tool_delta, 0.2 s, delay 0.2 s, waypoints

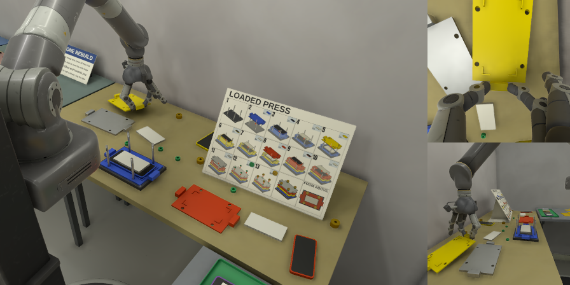R -260 728 1258, 1 100 0, 79 -1 62, 33, tips 0 -29 176, 30 97 176, 0 27 178, -30 103 174. Base. Camera 794, 4 58 81, 100 -7 0

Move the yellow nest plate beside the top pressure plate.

R527433500500500495485t500519494i500500500m500472489r500505497 B501500500
